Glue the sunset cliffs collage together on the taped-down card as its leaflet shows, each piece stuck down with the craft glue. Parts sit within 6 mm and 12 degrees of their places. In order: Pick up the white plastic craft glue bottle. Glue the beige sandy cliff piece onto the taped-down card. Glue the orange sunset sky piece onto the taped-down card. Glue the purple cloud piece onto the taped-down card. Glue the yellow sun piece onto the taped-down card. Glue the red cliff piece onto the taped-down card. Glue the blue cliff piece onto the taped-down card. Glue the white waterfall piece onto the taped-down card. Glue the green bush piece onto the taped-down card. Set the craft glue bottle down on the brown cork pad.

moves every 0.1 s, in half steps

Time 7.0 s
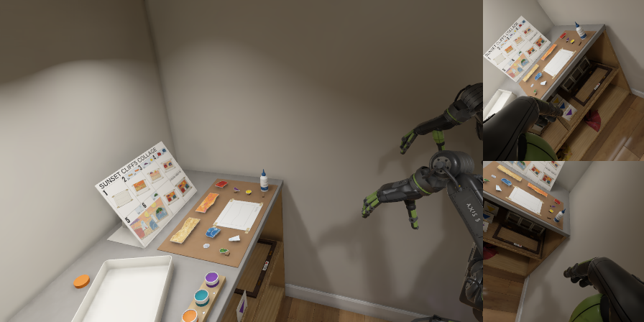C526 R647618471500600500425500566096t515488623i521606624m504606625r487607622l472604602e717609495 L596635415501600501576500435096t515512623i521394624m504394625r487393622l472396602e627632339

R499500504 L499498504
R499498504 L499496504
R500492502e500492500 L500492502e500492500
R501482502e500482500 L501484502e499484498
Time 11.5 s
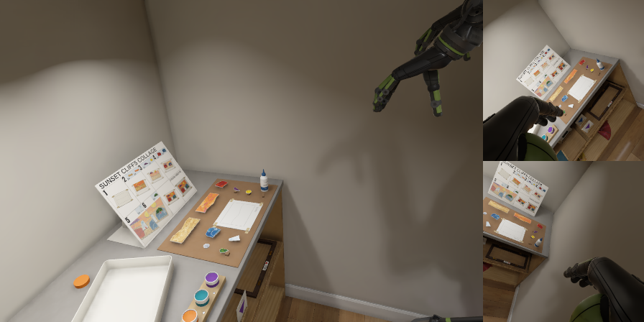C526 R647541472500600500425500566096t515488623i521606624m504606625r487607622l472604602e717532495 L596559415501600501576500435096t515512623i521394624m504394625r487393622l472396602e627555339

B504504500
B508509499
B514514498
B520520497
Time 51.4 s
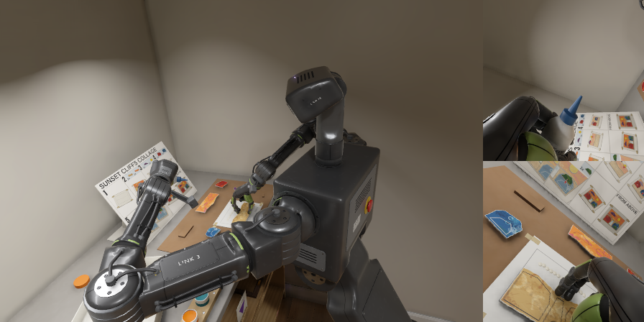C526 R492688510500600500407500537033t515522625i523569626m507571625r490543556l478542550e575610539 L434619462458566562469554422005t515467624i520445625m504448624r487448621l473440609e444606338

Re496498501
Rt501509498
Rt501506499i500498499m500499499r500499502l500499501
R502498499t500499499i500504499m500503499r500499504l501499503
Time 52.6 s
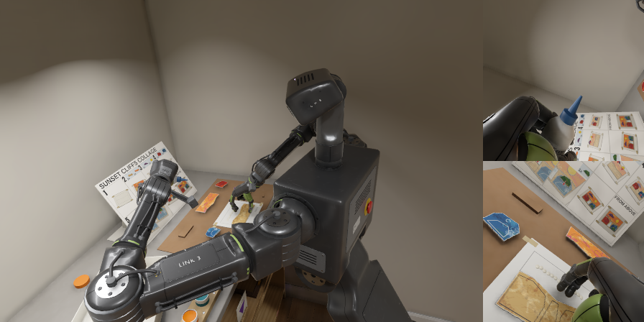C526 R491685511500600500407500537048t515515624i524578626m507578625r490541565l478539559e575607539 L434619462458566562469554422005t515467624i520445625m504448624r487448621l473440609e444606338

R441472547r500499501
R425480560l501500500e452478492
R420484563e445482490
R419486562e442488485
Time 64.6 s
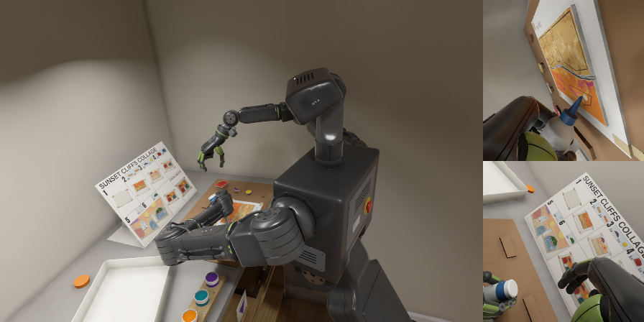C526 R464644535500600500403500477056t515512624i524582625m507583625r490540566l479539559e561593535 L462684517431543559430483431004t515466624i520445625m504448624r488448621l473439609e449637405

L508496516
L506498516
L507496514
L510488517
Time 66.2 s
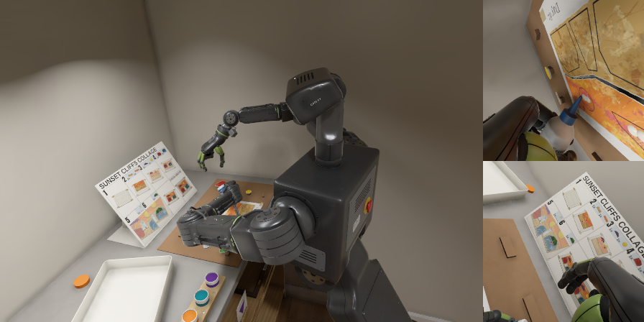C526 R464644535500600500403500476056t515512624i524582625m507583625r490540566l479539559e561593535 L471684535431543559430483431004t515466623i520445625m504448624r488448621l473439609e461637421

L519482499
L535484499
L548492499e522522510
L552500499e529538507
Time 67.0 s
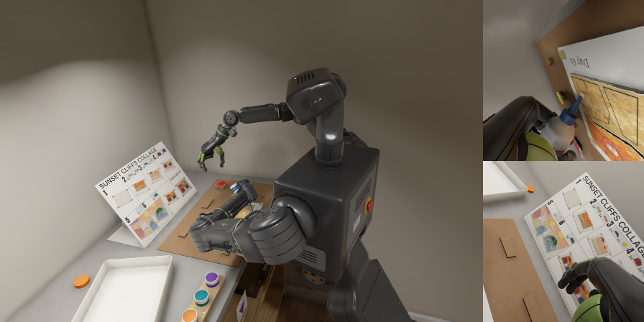C526 R464644535500600500403500477056t515512624i524582625m507583625r490540566l479539559e561593535 L485684536431542559430483430004t515466623i520445625m504448624r488448621l473439609e468645424

L503500497
L499498489
L496498483
L493498480
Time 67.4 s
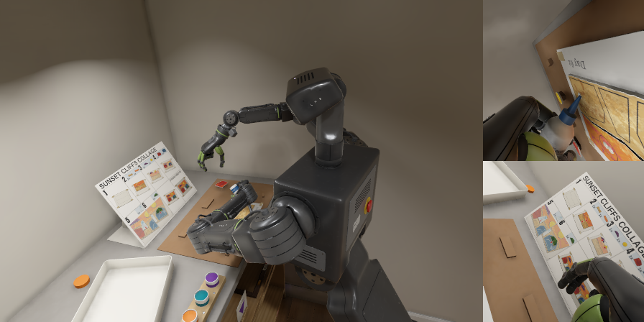C526 R464644535500600500403500477056t515512624i524582625m507583625r490540566l479539559e561593535 L484684533431543559430484431004t515466623i520445625m504448624r488448621l473439609e467645422

L491498479
L491498479
L493498478
L495498480
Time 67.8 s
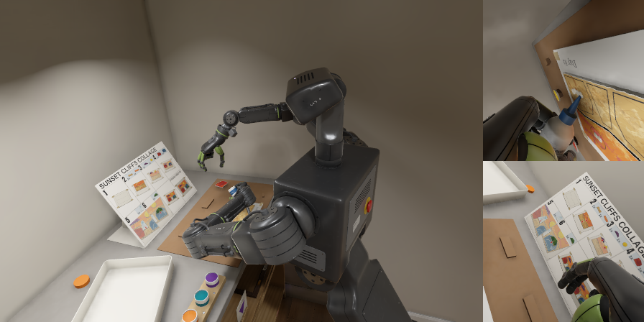C526 R464644535500600500403500477056t515512624i524582625m507583625r490540566l479539559e561593535 L483684529431543559430484430004t515466623i520445625m504448624r488448621l473439609e464646419

L494496482
L492488484
L490482483
L483486477
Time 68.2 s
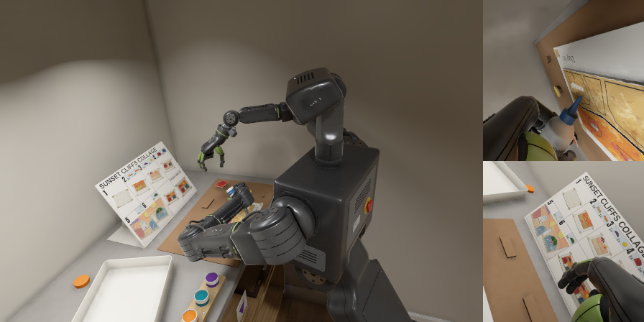C526 R464644535500600500403500477056t515512624i524582625m507583625r490540566l479539559e561593535 L481682526431542559430484431004t515466623i520445625m504448624r488448621l473439609e461645416

L481496470
L483506475
L491510485
L498508493t499494498r500501500
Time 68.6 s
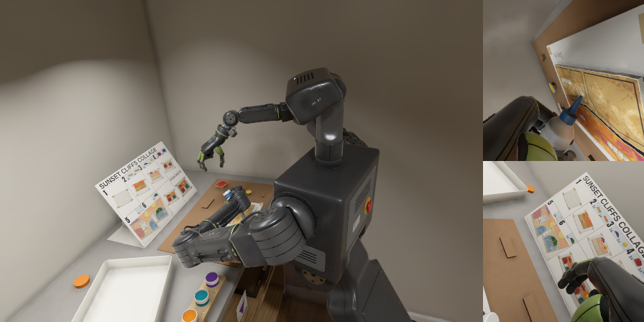C526 R464644535500600500403500477056t515512624i524582625m507583625r490540566l479539559e561593535 L477684522431543559430484430004t515466623i520445625m504448624r488448621l473439609e458646411

L501502496
L508498494
L515496491
L519498490
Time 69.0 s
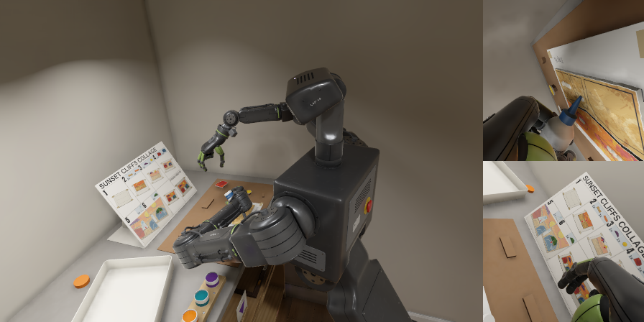C526 R464644535500600500403500477056t515512624i524582625m507583625r490540566l479539559e561593535 L479684521431543559430484430004t515465623i520445625m504448624r488448622l473439609e459647411

L519498490
L519498490
L515496491
L504490491
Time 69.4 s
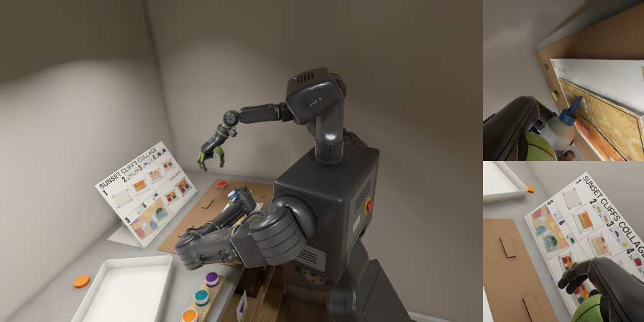C526 R464644535500600500403500477056t515512624i524582625m507583625r490540566l479539559e561593535 L483684520431543559430484431004t515465623i520445625m504448624r488448622l473439609e459648411

L491482487
L476486480
L467496473e477488476
L475506477t501495499r500502499
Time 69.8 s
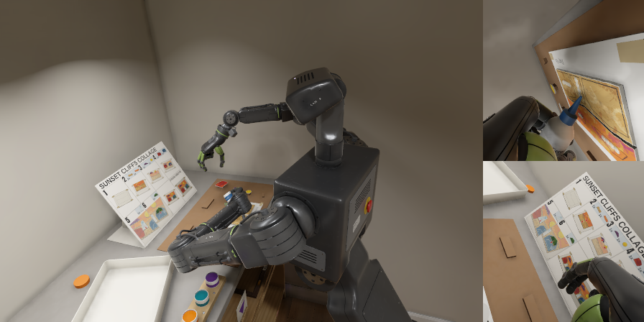C526 R464644535500600500403500477056t515512624i524582625m507583625r490540566l479539559e561593535 L478682516431543559430484430004t515465623i520445625m504448624r488448622l473439609e456647407

L487510486
L496508493
hold
L498498491
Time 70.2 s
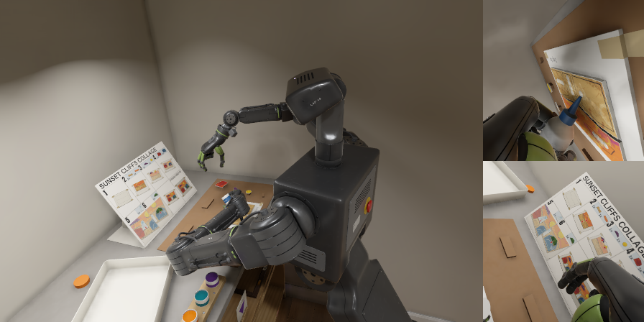C526 R464644535500600500403500477056t515512624i524582625m507583625r490540566l479539559e561593535 L477684515431543559430484430004t515466623i520445625m504448624r487448621l473439609e455647405

L496498483
L493498480
L493498480
L493498480
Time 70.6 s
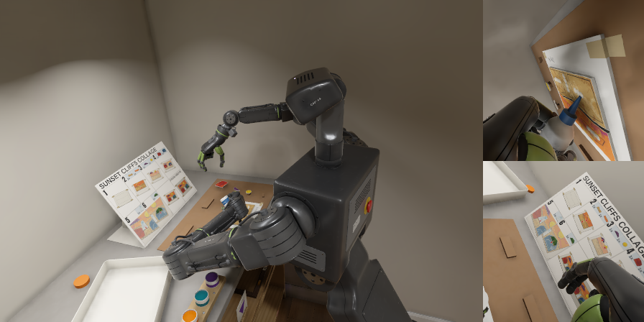C526 R464644535500600500403500477056t515512624i524582625m507583625r490540566l479539559e561593535 L475684511431543559430484430004t515466623i520445625m504448624r487448621l473439609e453647402

L493498480
L493498480
L496496483
L497490489
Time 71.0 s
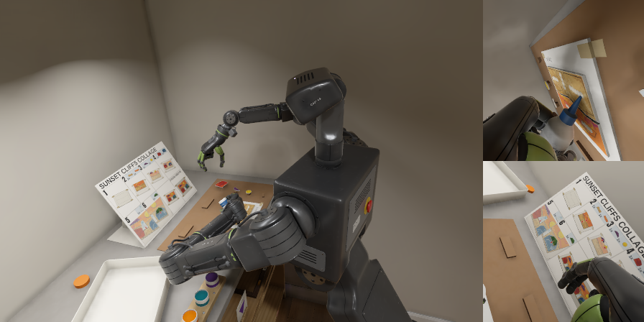C526 R464644535500600500403500477056t515512624i524582625m507583625r490540566l479539559e561593535 L474684508431543559430484430004t515466623i520445625m504448624r487448621l473439609e452647398

L500484494
L500480498
L500480498
L500486498
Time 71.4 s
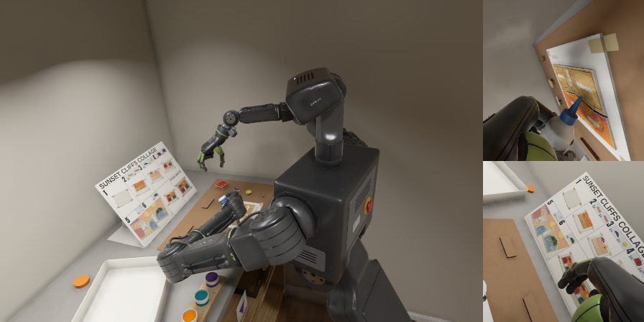C526 R464644535500600500403500477056t515512624i524582625m507583625r490540566l479539559e561593535 L474680508431543559430484430004t515466623i520445625m504448624r487448621l473439609e451645398

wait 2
Rt500499501i500501501m500499500
Rt500494501i498507501m499489497
Rt500486501i495514501m498474482
Rt500481499i493519498m499467464
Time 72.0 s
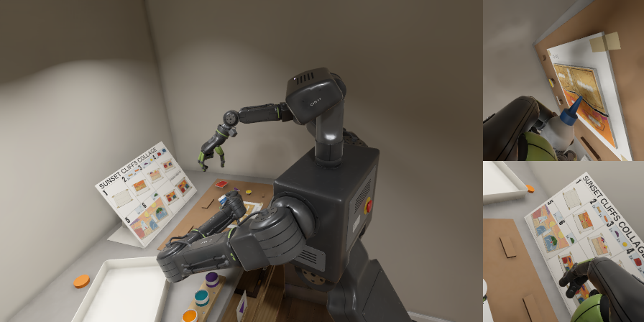C526 R464644535500600500403500477060t515505625i522590627m505569619r490540566l479539559e561593535 L474680508431543559430484430004t515466623i520445625m504448624r487448621l473439609e451645398

Rt500483498i494514498m501475461
Ri496509498m501488473
Lt499494499l500502500
Rm500498493
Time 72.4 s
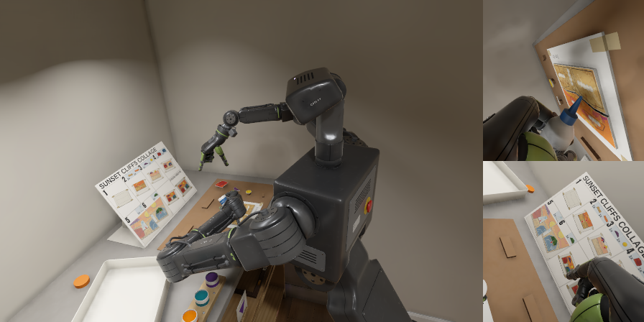C526 R464644535500600500403500477071t515488623i515605624m506544579r490540566l479539559e561593535 L474680508431543559430484430004t515466623i520445625m504448624r487448621l473439609e451645399

Rm500500495
R507504504t500511501i500489501 L498488493
R517514516501496502500i500488501 L490474483
R524526529501494502500t500513500i500488499 L475458469503496495500
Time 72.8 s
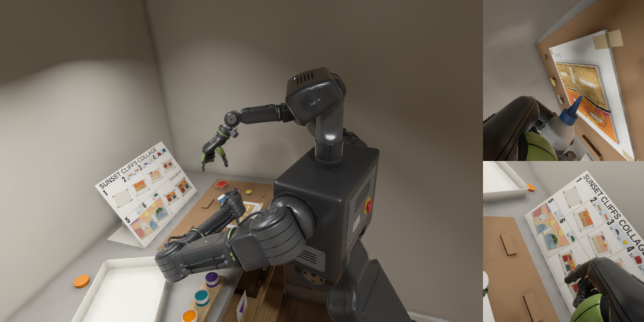C526 R465646537499600500403499475057t515497624i515594626m506544574r490540566l479539559e563595536 L473678506431543559430484431004t515466624i520445625m504448624r487448621l473440609e449644397

R528534536501494504500t500510495i500489489 L460450453510488486500
R530536538501492504500t500512489i501487482e521526507 L452450445513484481500e476488432
R530538536501492504500t501512484i501490485 L452456443516484477500e481492427
R530540536503494505500t501510487i501490493 L454462443516482475500
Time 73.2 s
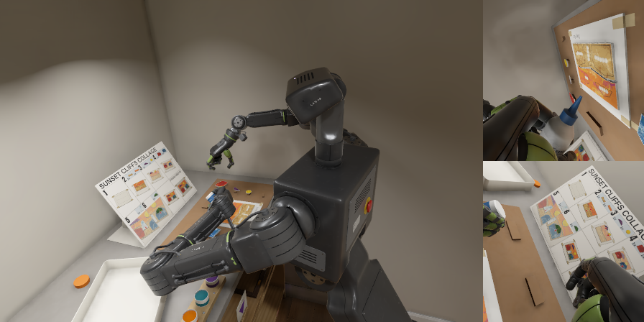C526 R471654545496600501405496470034t516512614i516578609m506544574r490540566l479539559e568600538 L463668496432547556436499423004t515466624i520445625m504448624r487448621l473440609e444641383

R530544536503494505500t501511493i500496499 L456468446516480475500
R529546534501492504500t500503498i501495500 L455470448516482475500
R527546533501492504500t500504499 L455472450516482475500
R525548531501494502500 L457472450517480473500
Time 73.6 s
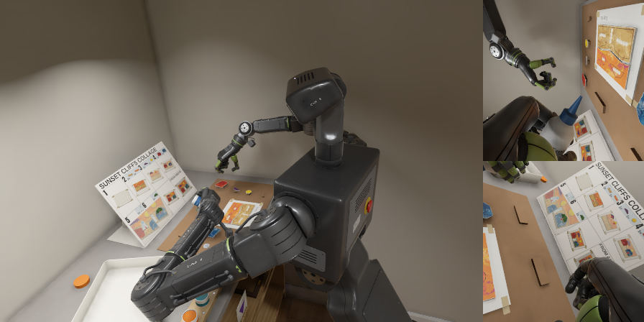C526 R477665553492600502407493465022t516520607i517572608m506544574r490540566l479539559e572608539 L453662485434554553449520416004t515466624i520445625m504448624r487448621l473440609e444642368

R524550529501494502500 L457472448517480473500
R522552526501494504500t500499499i500498499 L455472448516482475500
R521554524501494504500t500501499i500496498m500500497r500501498l500500498 L455472448516482475500
R519550521501494504500t500498500i500499500m501500500r500501500l501500500e490528498 L457472448516482475500
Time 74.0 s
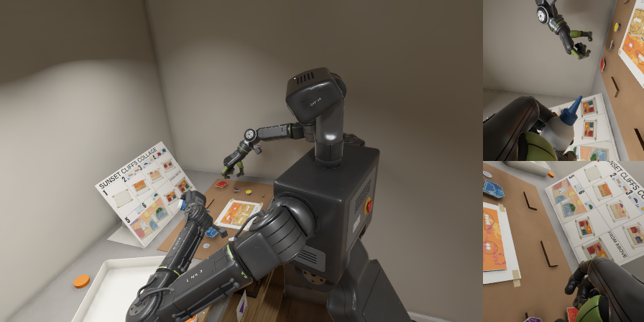C526 R481675559490599502408491461020t516522606i517570607m506544574r490540566l479539559e573616538 L445657475438560551465537414004t515466624i520445625m504448624r487448621l473440609e446642354

R515542516501494502500t500502500i500498500m500500499r500500499l500500499 L457472448515482475500
R512530511501496502500t501501501i500502501m500500502r500500501l500500501 L460474453514482477500
L468478461513486481500
L480486474509490488500
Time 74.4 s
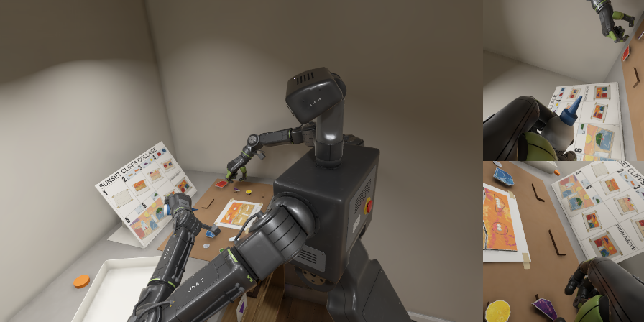C526 R484684563488599502410490458018t517523606i517569607m506544574r490540565l478539559e572619538 L436652465443565550485551415005t515466624i520445625m504448624r487448621l473440609e449640344

hold
hold
L502498499
hold
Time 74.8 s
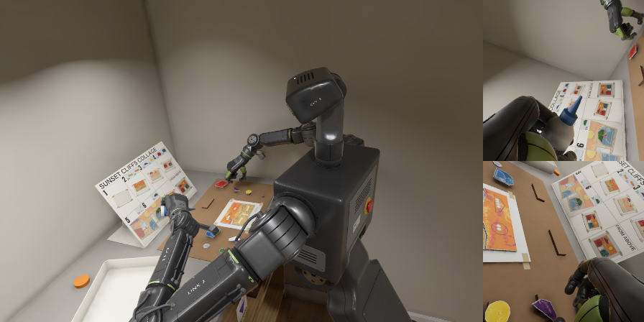C526 R484683563488599502410490458019t517523607i517570608m506544575r490541566l478539559e572619538 L434651463444566550489554416005t515466624i520445625m504448624r487448621l473440609e449640343

R501504496
R500518494 L500498498
R498530493 Ll501502499
R498536493500502500500
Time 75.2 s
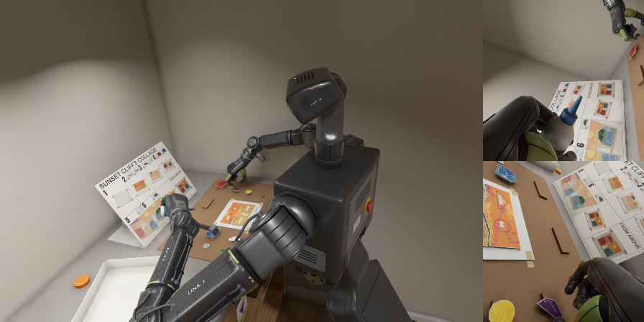C526 R484687562488599502410490458019t517523607i517570608m506544575r490541566l478539559e571621537 L434651463444566550489554416005t515466624i520445625m504448624r487448621l473440609e449640343

R497534495
R499528496
R501516496
R500504498
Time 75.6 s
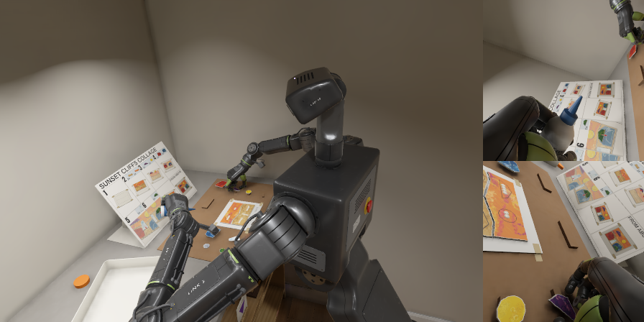C526 R483694562488599502410490458019t517523607i517570608m506544575r490541566l478539559e569625536 L434651463444566550489554416005t515466624i520445625m504448624r487449621l473440609e449640343

hold
hold
Rt500505500i500495500
hold
Ri500495500
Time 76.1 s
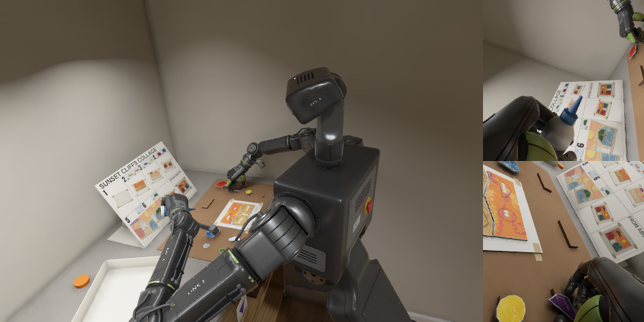C526 R483694562488599502410490458014t517526607i517567608m506544575r490541566l478539559e569625536 L434651463444566550489554416005t515466624i520445625m504448624r487449621l473440609e449640343

Rt500502500i500495500
Rt500502500i500495500
Rt500502500i500495500
Rt500503500i500495500
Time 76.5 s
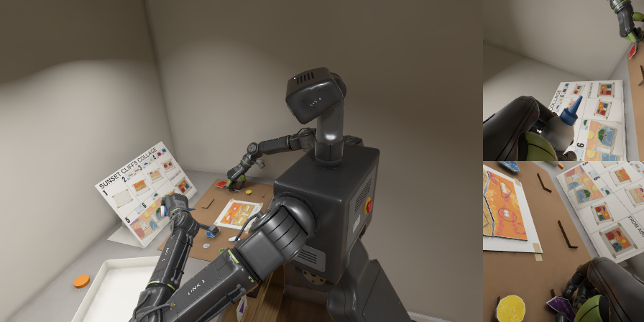C526 R483694562488599502410490458009t517529607i518562608m506544574r490541566l478539559e569625536 L434651463444566550489554416005t515466624i520445625m504448624r487449621l473440609e449640343

Rt500499499i500499499
Rt501502498i501497498m500500498r500500499l501500499
Rt501503498i501496498m500500497r500500497l501500497
Rm500500497
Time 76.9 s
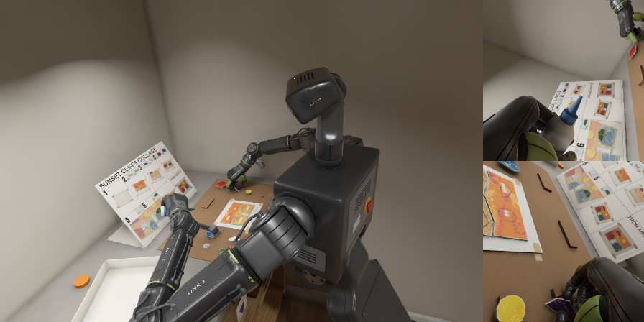C526 R483694562488599502410490458005t518531605i519558607m506544573r490541565l479539558e569625536 L434651463444566550489554416005t515466624i520445625m504448624r487449621l473440609e449640343

Rt500502500m500500497r500500497l500500497
Rm500500497r500500497
Ri500499501m500500497l500501498
Rt500501500r500501498
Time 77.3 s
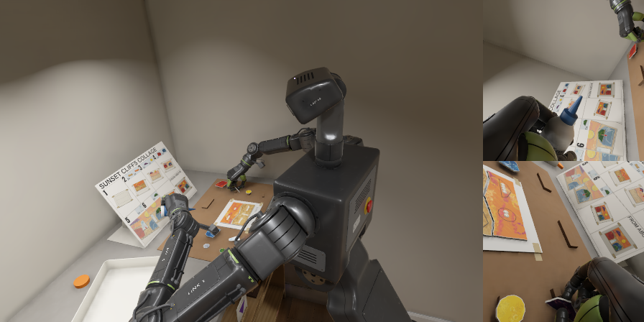C526 R483694562488599502410490458001t518533605i519556606m506544569r490540561l479539555e569625536 L434651463444566550489554416005t515466624i520445625m504448624r487449621l473440609e449640343

Rt500500501i500501501r500501500l500501500
Rt499495502i499507501m500500502r500500502l500500502
Rt499492502i498513501m500499504r500498503l501498503
Rt499492500i498513500m500498504r500498503l501498503
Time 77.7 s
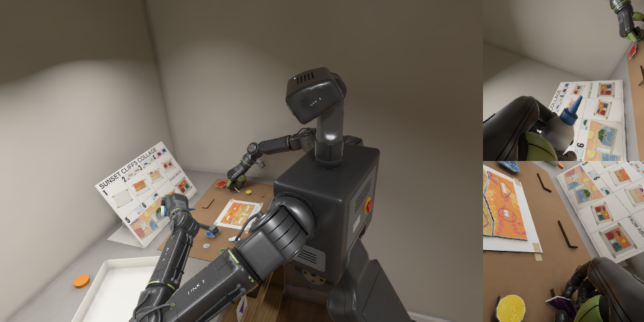C526 R483694562488599502410490458008t517529607i518562608m506543570r490540562l479539556e569625536 L434651463444566550489554416005t515466624i520445625m504448624r487449621l473440609e449640343

Rt500494500i499509500m500500504r500500502l500499502
Rt500495500r500500502
Rt500498500i500501500l500500501
Rr499500502l500501501
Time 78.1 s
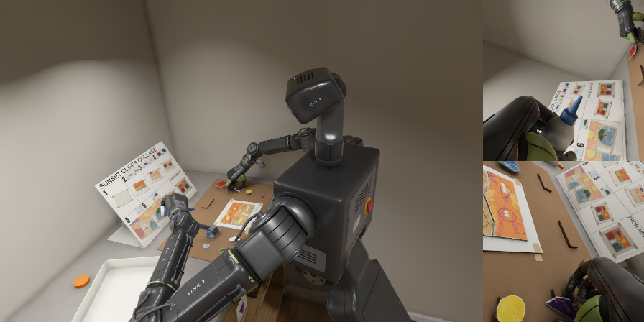C526 R483694562488599502410490458019t517523606i517571608m506543574r491539565l479538559e569625536 L434651463444566550489554416005t515466624i520445625m504448624r487449621l473440609e449640343

R502492499
R502480499
R502468499
R502456500
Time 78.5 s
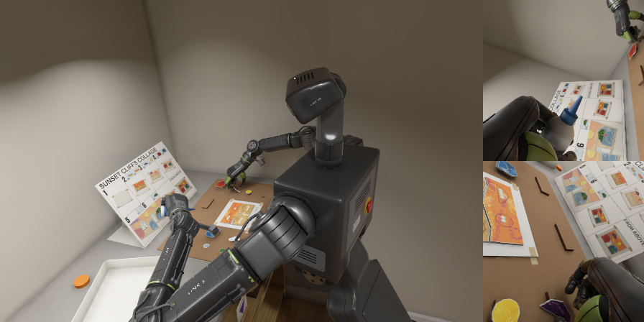C526 R483689562488599502410490458019t517523607i517571608m506543574r490540566l478539559e570623537 L434651463444566550489554416005t515466624i520445625m504448624r487449621l473440609e449640343

R505456503e502474507
R505466503
R506478501
hold
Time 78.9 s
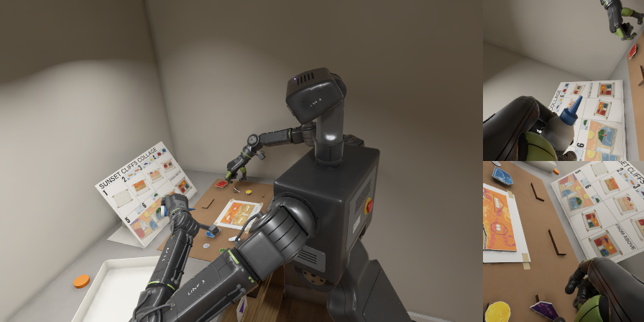C526 R484684563488599502410490458019t517523607i517571608m506543574r490540566l478539559e572619538 L434651463444566550489554416005t515466624i520445625m504448624r487449621l473440609e449640343

hold
R500498498
hold
R500492498
R500482498
